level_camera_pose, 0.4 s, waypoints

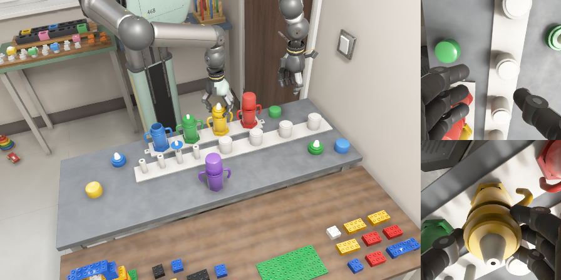R -27 807 1048, 0 100 -2, 98 0 -21, 51, tips 0 -33 144, 23 28 146, 0 36 146, -23 27 146. L 258 721 1052, 0 100 0, 29 0 -96, 46, tips 0 33 145, 23 -30 147, 0 -31 147, -23 -30 146. Base. Camera 933, -5 68 73, 100 7 0
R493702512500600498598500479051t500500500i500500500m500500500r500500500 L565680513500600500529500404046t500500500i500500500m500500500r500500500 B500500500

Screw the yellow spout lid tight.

R494702512499600497583499444037t500523494i500493499m500483497r500490498 Lm500499500
